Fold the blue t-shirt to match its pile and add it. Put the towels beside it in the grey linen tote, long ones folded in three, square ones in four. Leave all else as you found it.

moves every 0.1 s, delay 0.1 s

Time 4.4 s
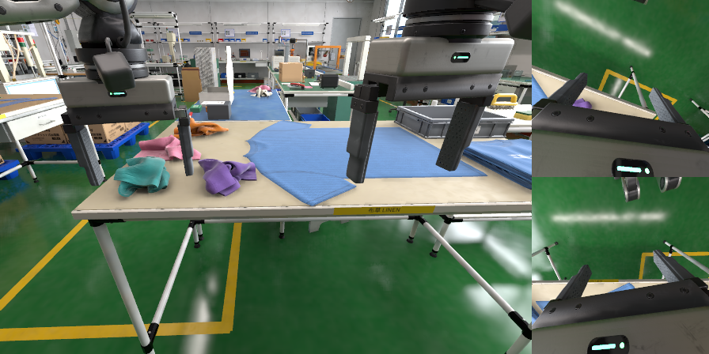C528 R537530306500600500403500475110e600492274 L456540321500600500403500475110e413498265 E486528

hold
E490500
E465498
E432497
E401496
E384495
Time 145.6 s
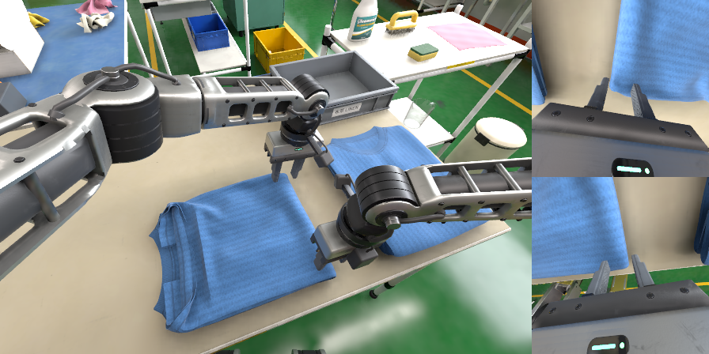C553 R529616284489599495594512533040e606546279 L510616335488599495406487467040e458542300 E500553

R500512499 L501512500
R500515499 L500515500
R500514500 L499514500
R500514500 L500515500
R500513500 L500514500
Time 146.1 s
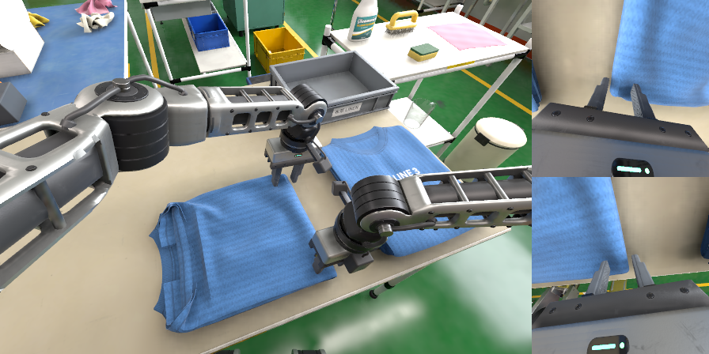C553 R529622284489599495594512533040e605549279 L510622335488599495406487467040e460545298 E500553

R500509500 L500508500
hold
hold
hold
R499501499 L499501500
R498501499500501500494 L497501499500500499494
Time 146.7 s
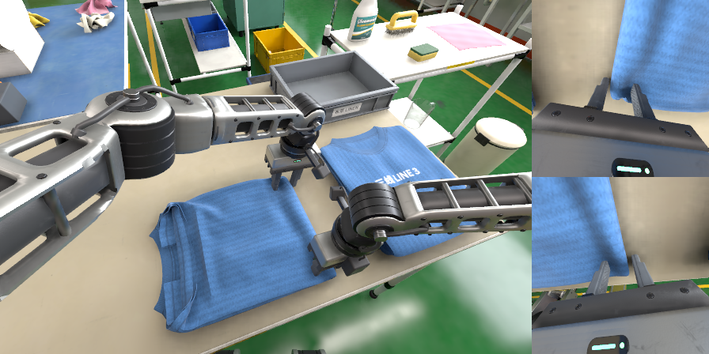C553 R529625284488599496593512533040e604550279 L510625335488599495406487467040e460547298 E500553

R497501499 L496501499
R497501499500500499494 L496501499500500500488
R497501499 L497501499
R497501499500500500494 L497501499500500500494
R496501498 L496501499
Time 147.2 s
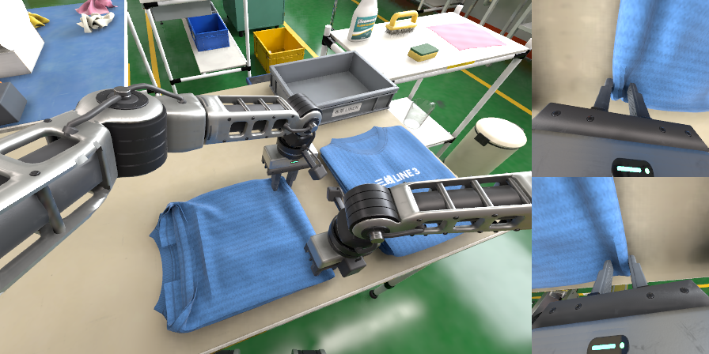C553 R528625283489599496594512533023e603551279 L508624334488599496406487467023e458546299 E500553

R496502498500500500493 L496502499500500500494
R495502498 L495502499
R495502498 L494501499
R496502498
L498502499
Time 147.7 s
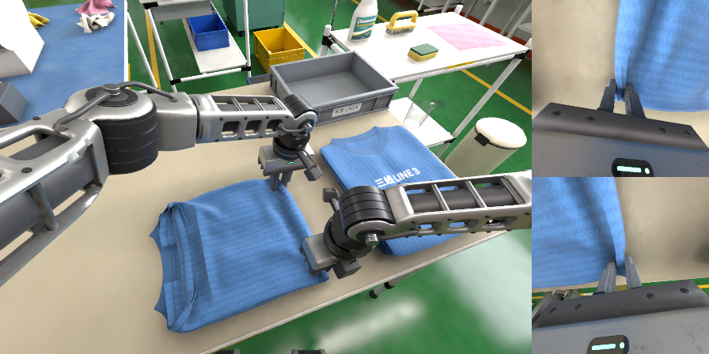C553 R525624283488599496594512533017e602552280 L506624333488599496406488467017e455546299 E500553

hold
R500502499500500500492 L499502500500500500492
R500502499500500500492 L499502500500500500492
R500502499499500500494 L500502500500500500494
R500503499499500500494 L500502500500500500494
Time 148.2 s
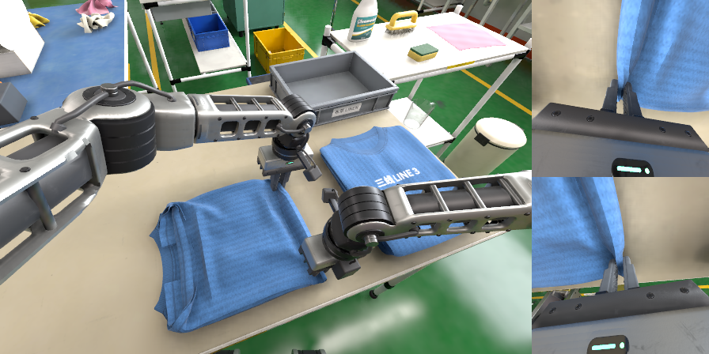C553 R525624283488599496593513533007e602552281 L506624333488599496406488467009e455546299 E500553

hold
R501502500500500499500
L499503500
hold
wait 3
R498491499500500498500 L497491499500500499500
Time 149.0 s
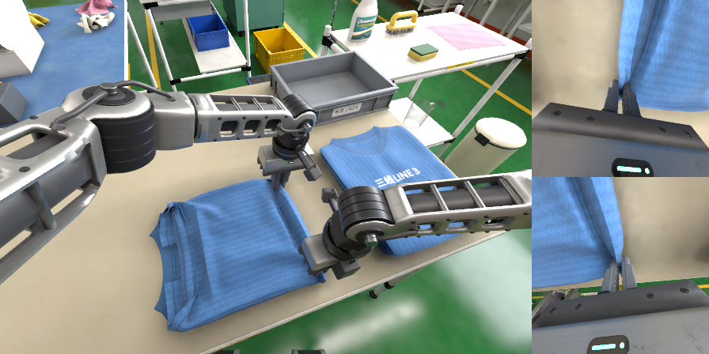C553 R525624283488599496594512533007e601552281 L506624333488599496406488467009e454546299 E500553

R497480498501500497500 L495480498500500497500
R495473498501500496500e492489512 L494474499501500496500
R495472499501500496500e490487514 L495472499501500496500
R495472498501500496500 L495471499501500496500
R496472498502500496500 L495472499501500496500
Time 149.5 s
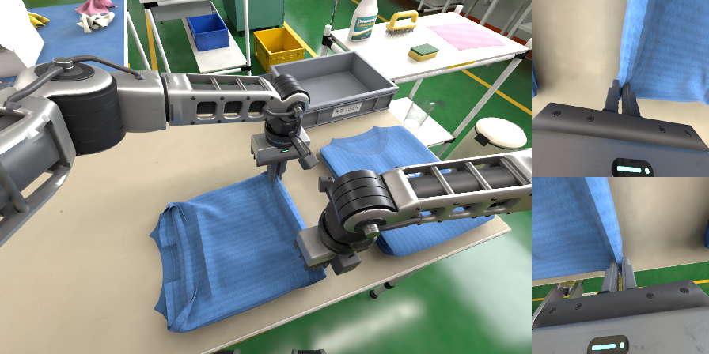C553 R523611282495600498594506533007e597547286 L503611332495600498406495467008e444538302 E500553

R495472498502500496500 L495472498501500496500
R495475498501500496500 L496474498501500497500
R497484499 L497484499501500498500
hold
L500500501
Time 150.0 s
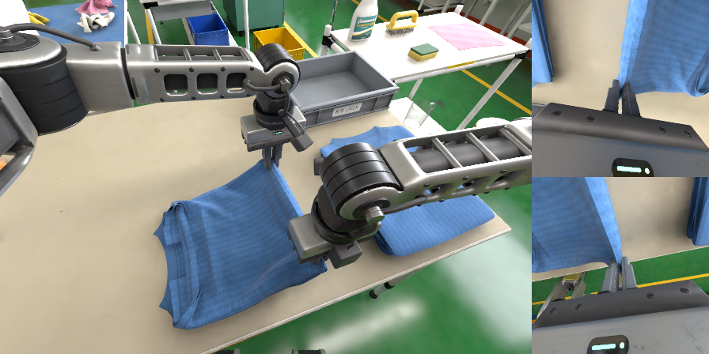C553 R521601281499600500594500533007e593543291 L501601332500600500406500467008e437533302 E500553

hold
hold
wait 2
R500500500500500499500
R499495500 L499495500
R496483501500499500500 L497483501500499500500
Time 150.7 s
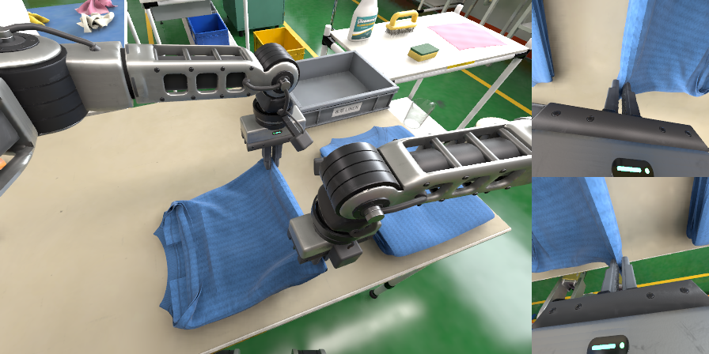C553 R521601281500600500594500533007e592543291 L501601332500600500406499467008e437533302 E500553

R494472502 L494472503
R494467502500499500500 L494468503500499500500
R494468502 L493467503500499500500
R494468503500499500500e492480507 L493467502500499500500
R493468503e491479507 L494468502500499500500
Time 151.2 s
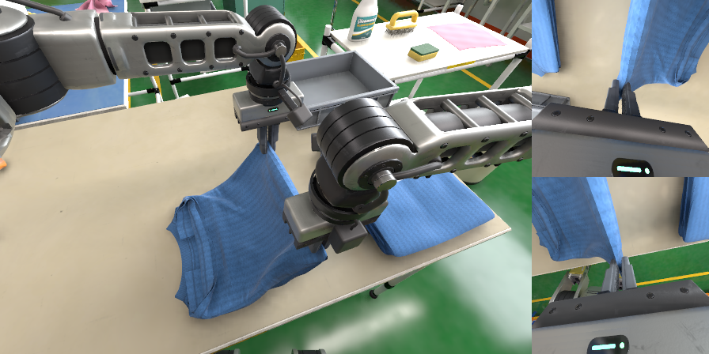C553 R518586282500600500594500535007e589534295 L498586333500600500406500466008e433525302 E500553

R493468502500499500500e491480507 L494468503500498500500
R495468503500498500500e492480505 L494467503500498500500
R498464506500496500500 L493464505500497500500
R501461509500495500500 L493461505500495500500
R503462509499495499500e503472498 L493462505500494500500
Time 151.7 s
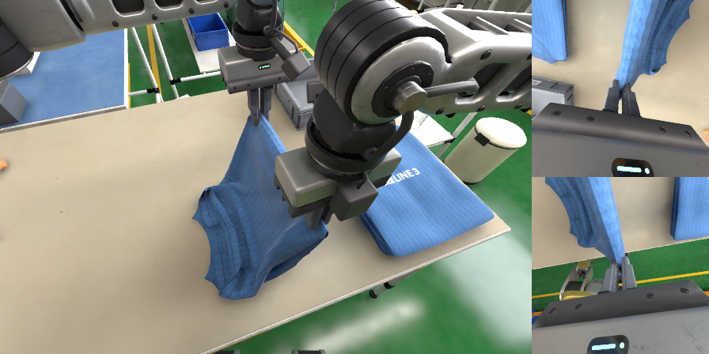C553 R516568284500600500592500539007e586524297 L495568335500600500408500462008e431516301 E500553

R503462510499495499500e503467496 L493461506500494500500
R502461510500494500500e503464493 L493461506500495500500
R502464510500493500500e504467492 L492464504500494501500
R504471510500491500500e504478493 L490471500500490501500
R506476511500488500500e505484493 L489476498500488500500
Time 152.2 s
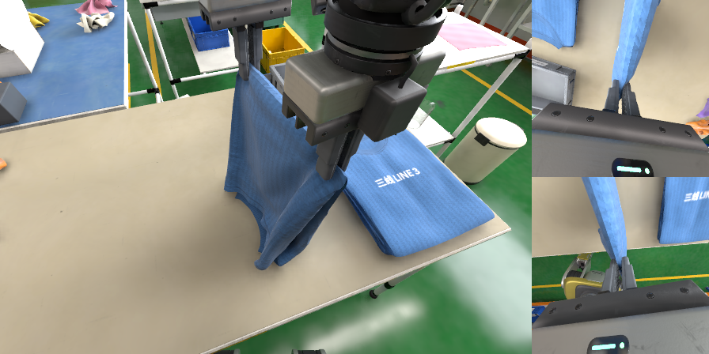C553 R517548290500600499587500549007e588507293 L491548337499600500413499452007e431506300 E500553

R507478511500487500500e506483491 L488478497500487500500
R507478511500487500500e506481490 L488478496500487500500e492482493
R507478511500487500500e505482490 L488478496500487500500e492478491
R507478511500487500500e504483491 L488478496500487500500e492480491
R506479512500487500500e503483491 L488478496500487500500e493482491
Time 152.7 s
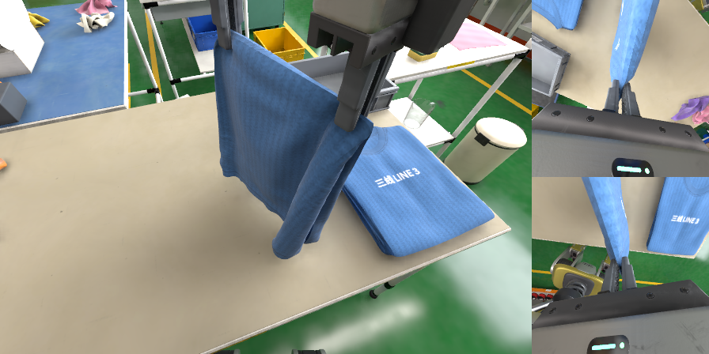C553 R521536295500600499573501568007e591498289 L485536335500600500426500432007e426497296 E500553

R506480512501487500500e502484491 L488479495500487500500e493482490
R505484512501487500500e500488493 L489484493500487500500e492486491
R504488512500487500500e499493496 L490488491500486501500
R503490513500487500500e498493497 L491489491500486500500
R503490512500486500500e498490496 L491489490500486500500
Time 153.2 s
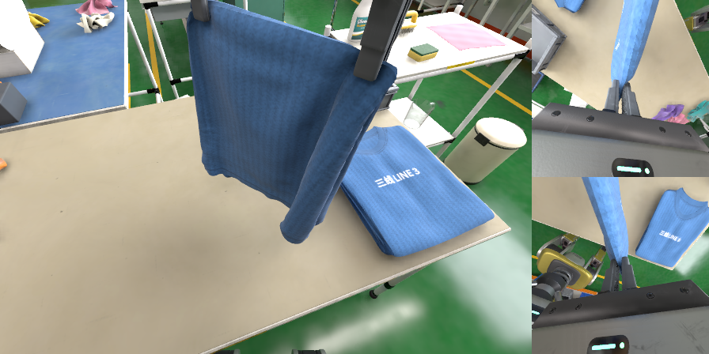C553 R524527302500600499555501584007e591492285 L479527332499600500445500416007e422491291 E500553

R503489512500486500500e498488494 L491489490500487500500e491487490
R503489512500486500500e497491496 L491489490499487500500e492485488
R503489512501487500500e497494498 L491489490500486500500
R503490512501487500500e496493497 L492490490500486500500
R502493513500486500500e495494498 L494493489500486500500
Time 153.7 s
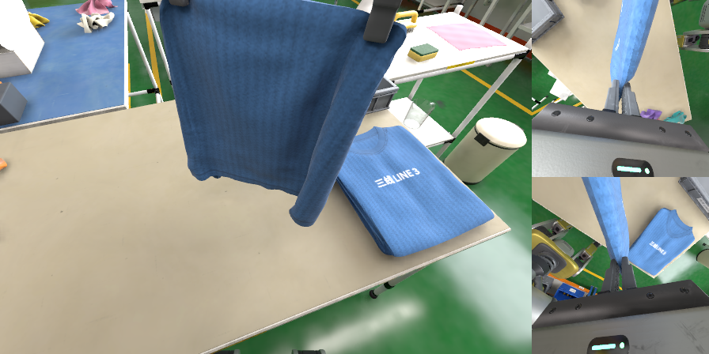C553 R525522308500600500533500594007e589487283 L474522326500600500467500406007e417485286 E500553

R500496513500486500500e495497501 L495496488500486500500
R500497514500486500500e495495500 L496497488500486501500
R500497514500486500500e494494500 L496497488500486501500
R500496513500486500500e494498502 L496496488500486500500
R500497511501488500500e495501503 L497497489500488500500
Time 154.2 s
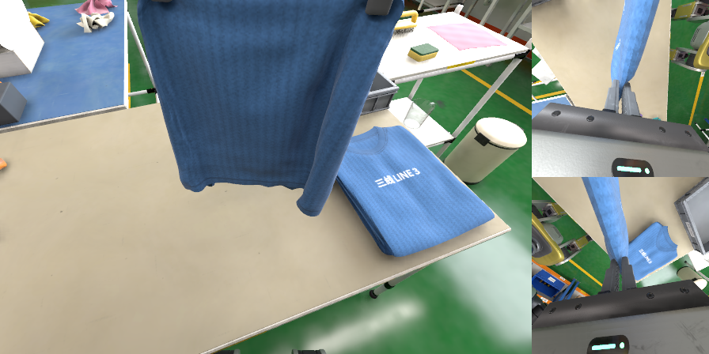C553 R525520316500600499508501600006e586485284 L472519320499600500492500400007e413483282 E500553

R500499506501493500500 L498498494
R501500502500498500500 L499499498499498500500
hold
R500500500
hold
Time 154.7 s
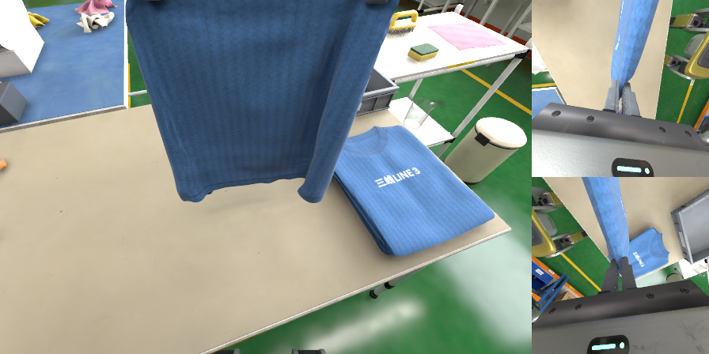C553 R525519318500600500499500600006e586485284 L471518318499600499501499400007e412482281 E500553

hold
hold
hold
hold
hold
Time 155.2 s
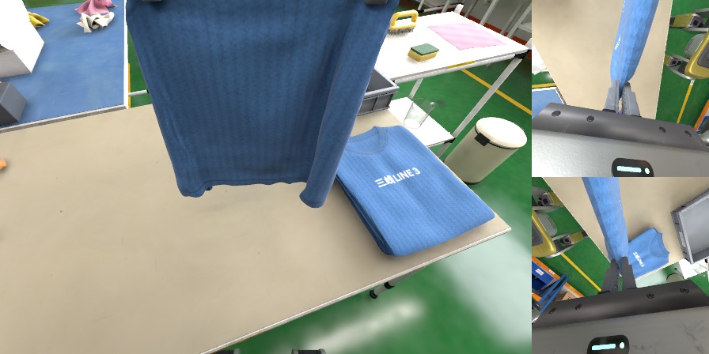C553 R525519318500600500499500600006e585485284 L471518318499600499501499400007e412482281 E500553

hold
hold
hold
hold
hold
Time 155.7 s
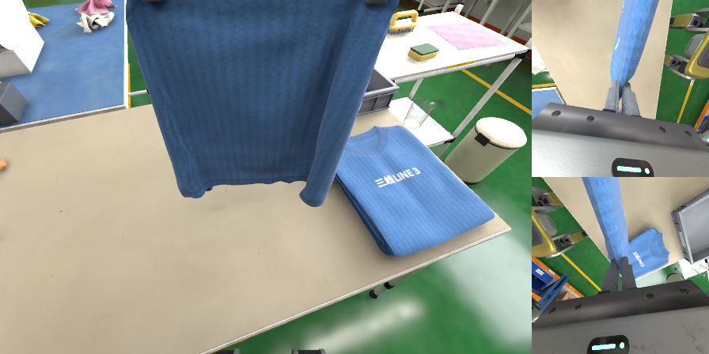C553 R525519318500600500499500600006e585485284 L471518318499600499500499400007e412482281 E500553

hold
hold
hold
hold
hold
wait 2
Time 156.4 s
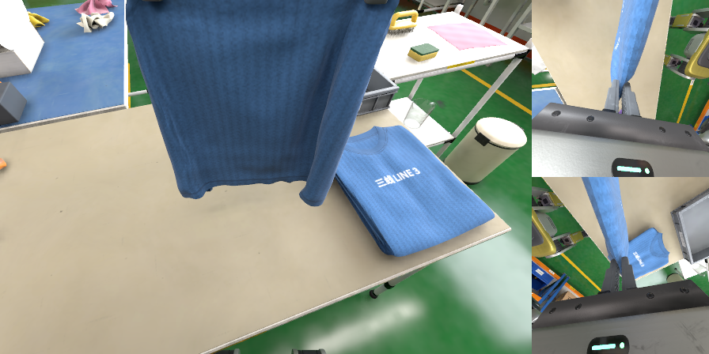C553 R525519318500600500499500600006e585485284 L471518318499600499500499400007e412482281 E500553

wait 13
B498500496
B492500485
B484500470
L502499498 B476501455
R502499498 B470502443
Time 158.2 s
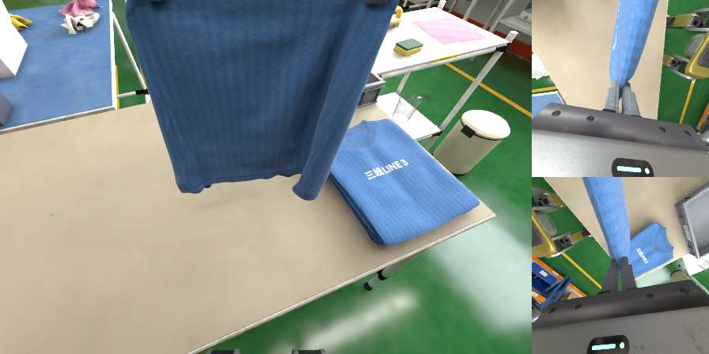C553 R525519318500600500499500600006e586485284 L471518318499600499500499400007e413482281 E500553

L501499499 B465502435
L500499500 B462502429
B461503427
B462503428
L499500500 B465502433
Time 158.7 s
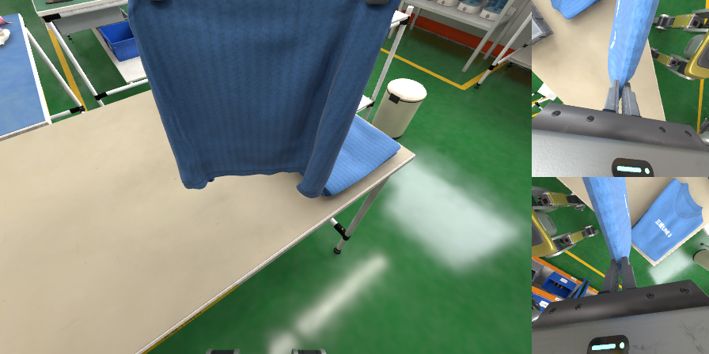C553 R526519318500600500499500600006e586485284 L471518318499600499501499400007e413482281 E500553

B470502441
B476501452
B482501465
B490500480
R499500501 L498500501 B497500492
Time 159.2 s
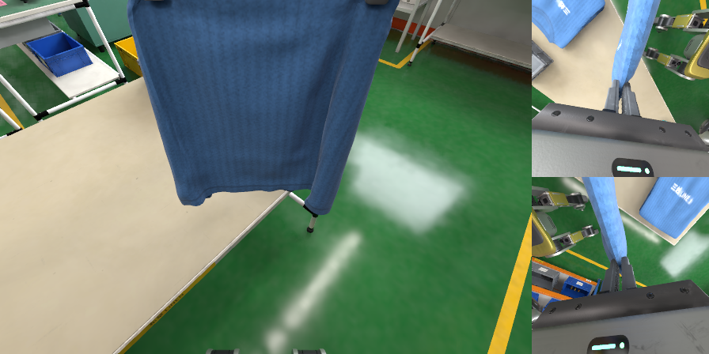C553 R526519318500600500499500600006e586485285 L471518318499600499501499400007e413482281 E500553

B500500491
B501500480
L501500499 B500500466
B500500454
B499500444
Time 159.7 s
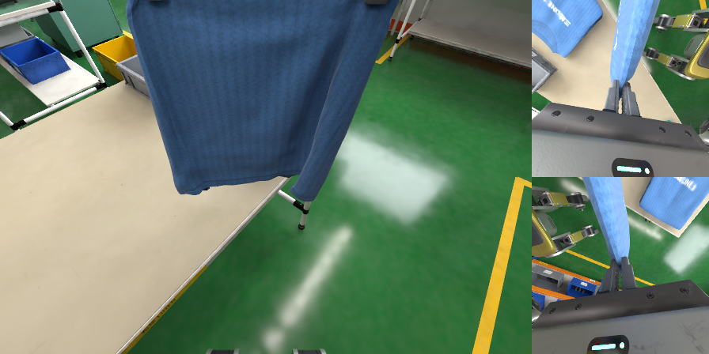C553 R526519318500600500499500600006e586485284 L471518318499600499501499400007e413482281 E500553

L501500500500501500500 B500500436
R501500499 B500500430
B500500425
R501500500500501500500 B500500422
B500500421
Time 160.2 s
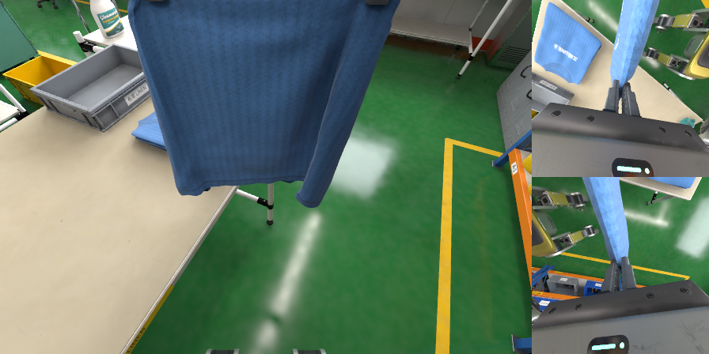C553 R526519318500600500499500600006e586485284 L472518318499600499500499400007e413482281 E500553

B500500422
B500500425
B500500430
B500500436
B500500445
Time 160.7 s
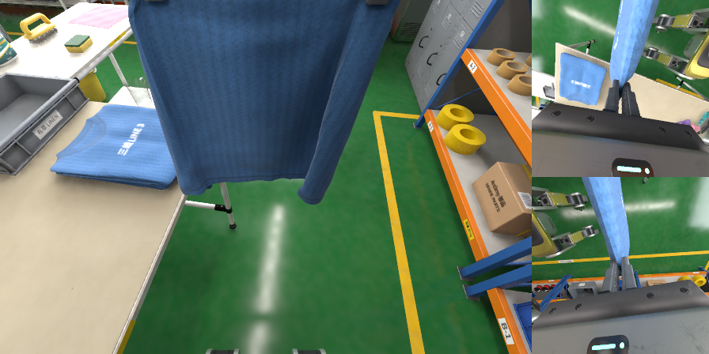C553 R526519318500600500500500600006e586485284 L472518318499600499500499400007e413482281 E500553

B500500455
R499499500 B500500465
B500500477
R499500500 L498499500 B500500489
R498500500 B503500498
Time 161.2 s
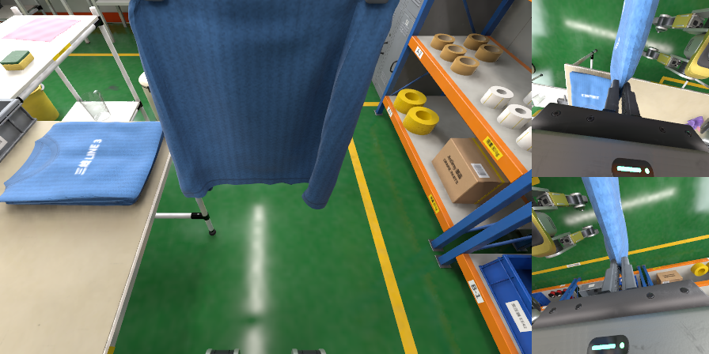C553 R526519318500600500500500600006e586485284 L471518318499600499500499400007e413482281 E500553

B509500501
B518500501
L500501501500500500500 B526500500
B534500499
B541500500
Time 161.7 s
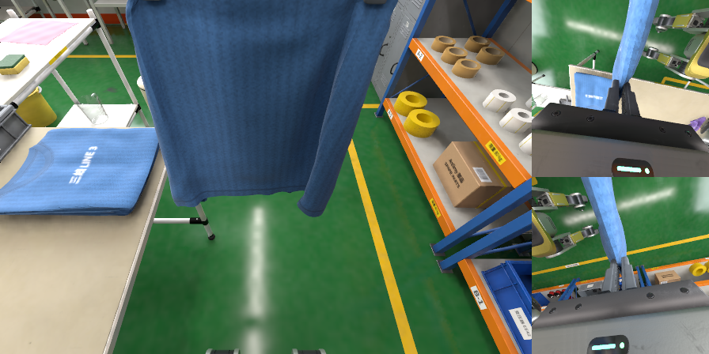C553 R525519318500600500500500600006e585485285 L471518318499600500501500400007e412482281 E500553

B547500500
B553500500
B559500500
B563500500
B567500500
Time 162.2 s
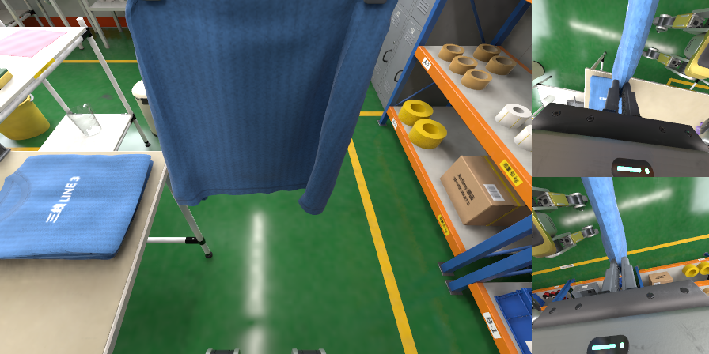C553 R525519318500600500500500600006e585485284 L471518318499600500501500400007e412482281 E500553

B570500500
B572500501
B572500501
B572500500
B572500500
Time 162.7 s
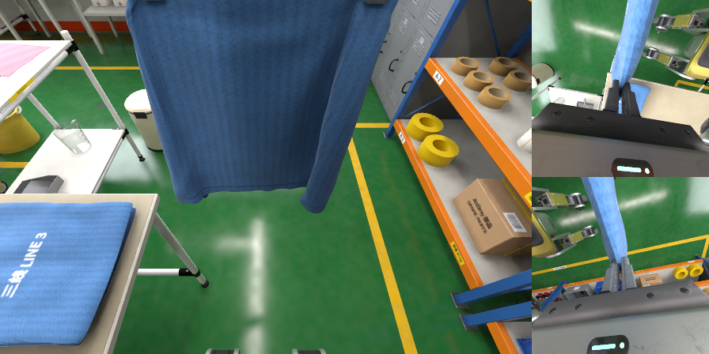C553 R525519318500600500500500600006e585485284 L471518318499600500501500400007e412482281 E500553

B571500500
B568500500
L500500500 B564500500
B559500500
B554500500
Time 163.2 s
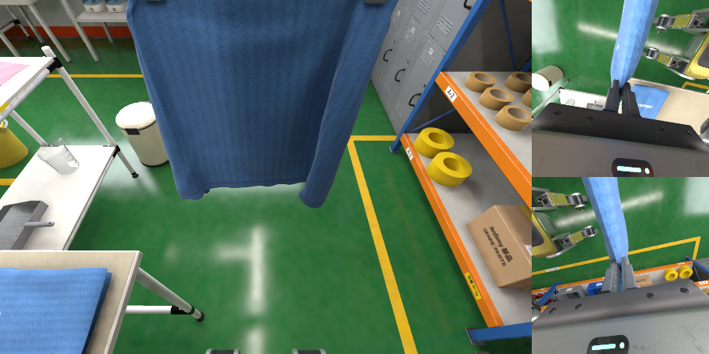C553 R525519318500600500500500600006e585485284 L471518318499600499500499400007e412482281 E500553

B549500500
B542500501
B535500501
B527500500
B520500500
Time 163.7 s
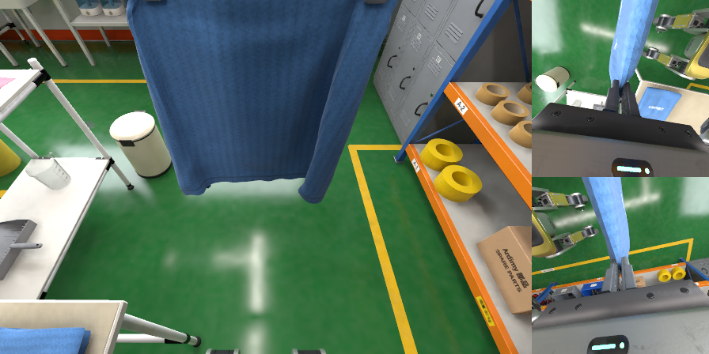C553 R525519318500600500500500600006e585485284 L471518318499600499500499400007e412482281 E500553

B512500500
hold
B500500504
B499500511
B500500518
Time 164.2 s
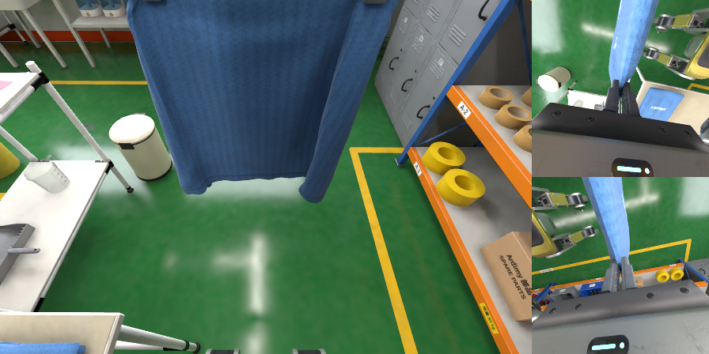C553 R525519318500600500500500600006e585485285 L471518318499600500501500400007e412482281 E500553

B501500525
R500500500500499500500 B501500532
B500500539
R499500500500500500500 B500500545
L499500499 B500500550
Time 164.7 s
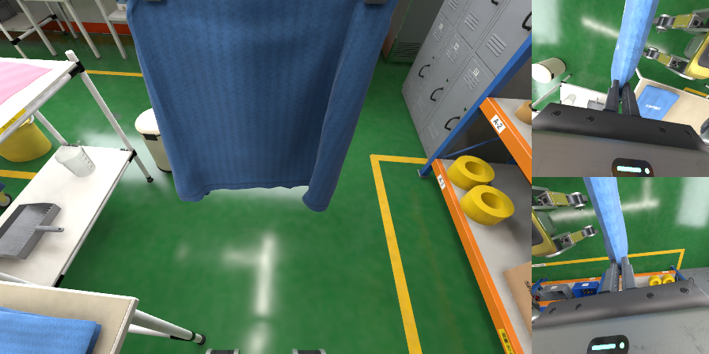C553 R525519318500600500499500600006e585485284 L471518318499600500500500400007e412482281 E500553

L499500500 B500500555
B500500561
B500500566
B500500571
L499500500500499500500 B500500574
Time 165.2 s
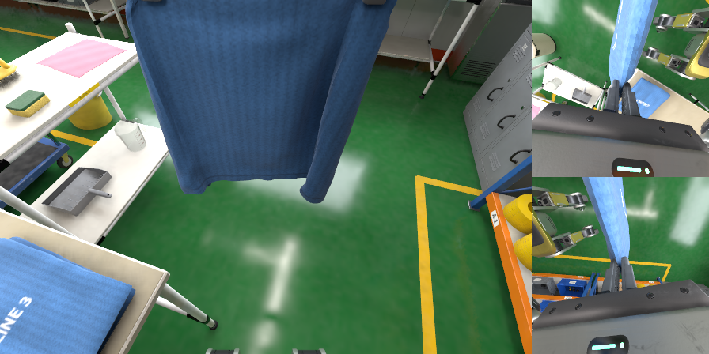C553 R525519318500600500499500600006e585485284 L471518318499600500500500400007e412482281 E500553

B500500578
B500500580
L500499499 B500500583
B500500584
B500500586
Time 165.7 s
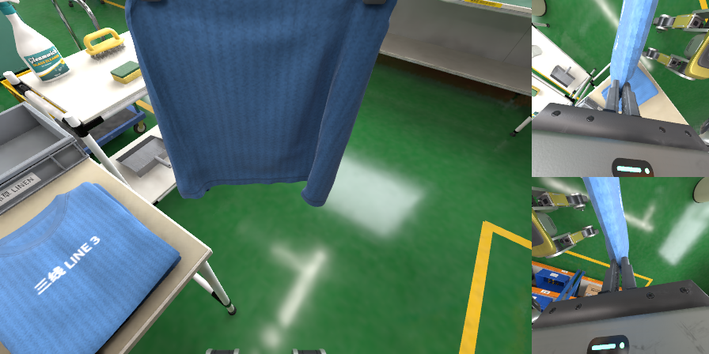C553 R525519318500600500499500600006e585485284 L471518318500600500501500400007e412482281 E500553

R499499500 B500500586
B500500586
B500500586
B500500585
B500500583
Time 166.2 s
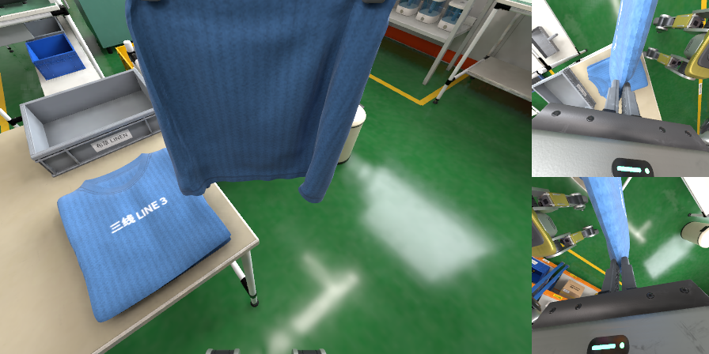C553 R525519318500600500499500600006e585485284 L471518318500600500501500400007e412482281 E500553

B500500580
B500500578
R501500499 B500500574
B500500570
B500500566
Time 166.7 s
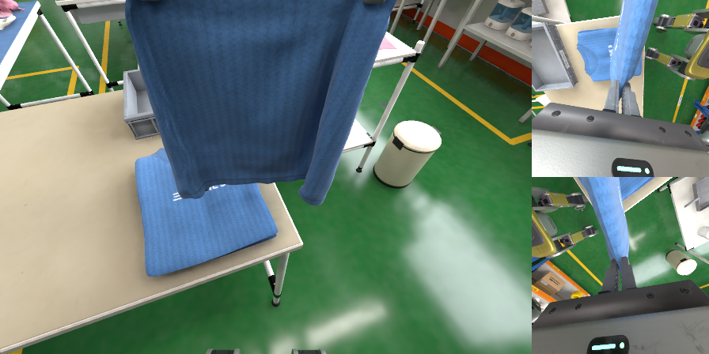C553 R525519318500600500499500600006e585485284 L471518318500600500501500400007e412482281 E500553

B500500562
B500500557
B500500551
B500500545
R501500500 L501500500 B500500538
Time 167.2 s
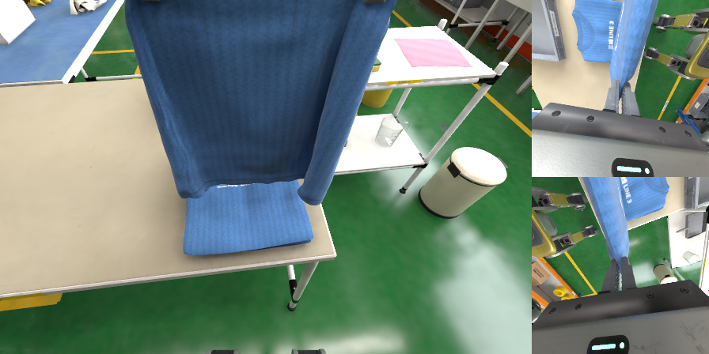C553 R525519318500600500499500600006e585485284 L471518318500600500501500400007e412482281 E500553

B500500532
B500500525
B500500518
B500500511
R501500500 L501500500 B500500505
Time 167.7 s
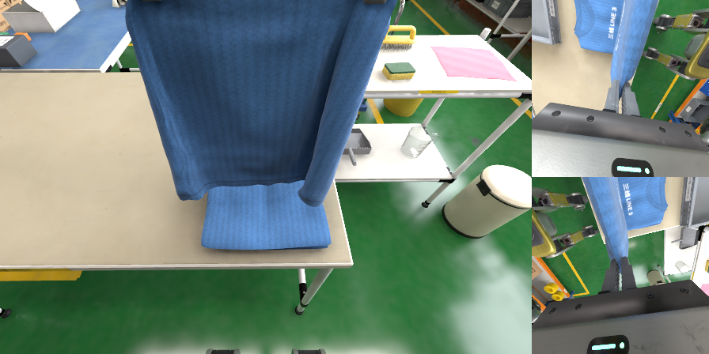C553 R525519318500600500499500600006e585485284 L471518318500600500501500400007e412482281 E500553

hold
hold
hold
hold
hold
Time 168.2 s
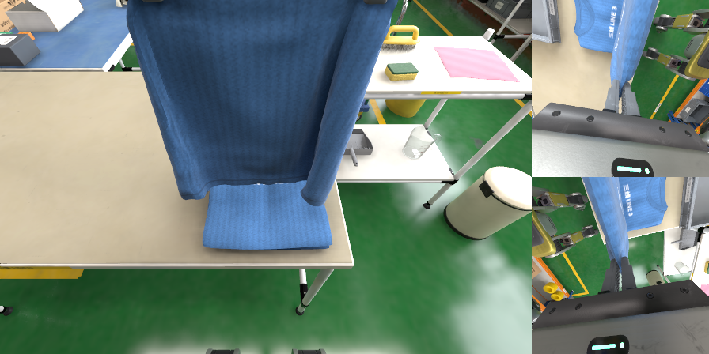C553 R525519318500600500499500600006e585485284 L471518318500600500501500400007e412482281 E500553

hold
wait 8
R500501513504500500500 L500501513504500500500
R500502527509500500500 L500502527509500500500
R500502533511500500500 L500502534511500500500
R501501533511500500500 L500502533511500500500
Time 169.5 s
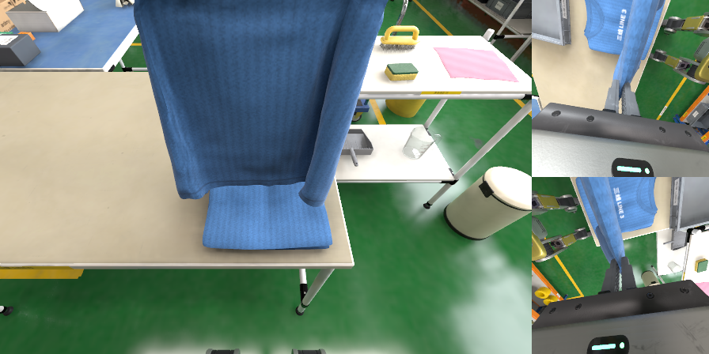C553 R525520327500600510499490600006e584486285 L471519327500600510501510400007e414483282 E500553

R501501532511500500500 L500502532511500500500
R500502532511499500500 L500502532511500500500
R500502533511500500500 L500502533511500500500
R500502533511500500500 L500502533511500500500
R501501532511500500500 L500502532511500500500e505501503
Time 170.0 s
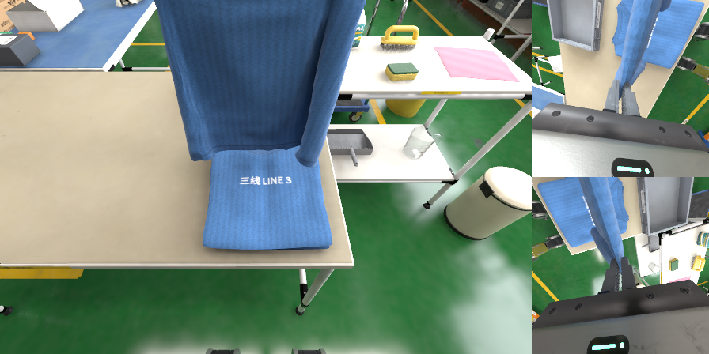C553 R525521344500596529499471596006e582488288 L471520344499596528500528404007e416485285 E500553

R500501532511500500500 L500501532511500500500
R500501532511500500500 L500500532511500499500
R500502532511500500500e495501503 L500502532511500499500
R501502532511500500500 L500502533511500500500
R501501532511500500500 L501502532511500500500
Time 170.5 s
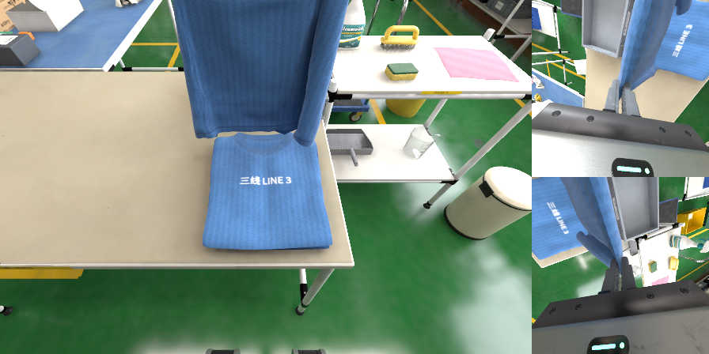C553 R525522361500589546499454589006e579489290 L471521361500589546500546411007e419487288 E500553

R501501532511500500500 L500501532512500500500
R500501532511500500500 L500502532512500500500
R500501532512500500500 L500502532511500500500
R500502530511500500500 L500502530510500500500
R500501519507500500500 L500501519507500500500
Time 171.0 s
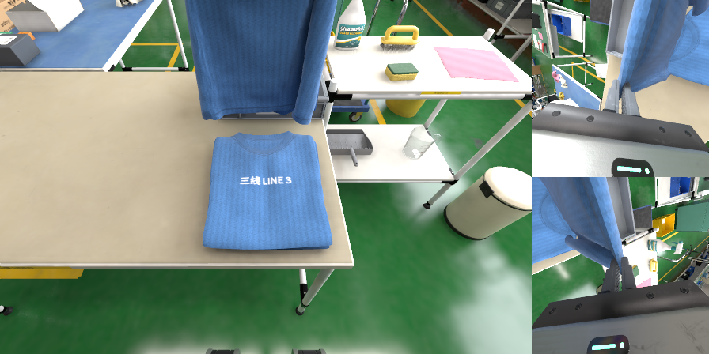C553 R525522378500578563499437578006e575493293 L471523378500578562500562422007e423491291 E500553

L500499507
hold
hold
hold
hold
